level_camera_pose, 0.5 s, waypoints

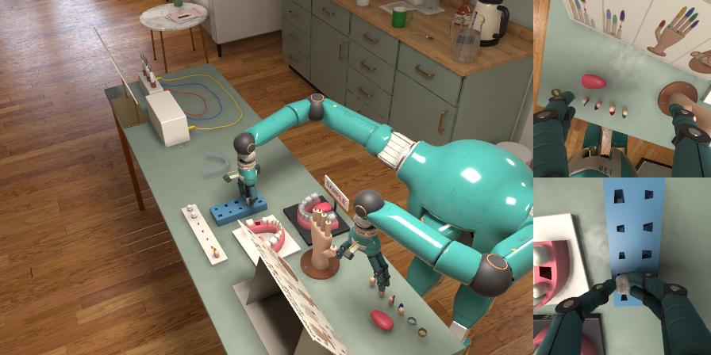R -109 1156 1306, 0 100 0, -44 0 90, 15, tips 0 -16 146, 12 16 147, -12 17 146. L 210 1049 887, 0 100 0, -70 0 71, 126, tips 0 75 145, 12 -74 147, -12 -74 147. Base. Camera 2039, -3 63 78, 100 4 0
R473789577500600500456500590015t500500500i500500500m500500500 L552762472500600500430500571126t500500500i500500500m500500500 B500500500

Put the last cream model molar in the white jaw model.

R477775562500600500469500595001t500505498i500496498m500496499
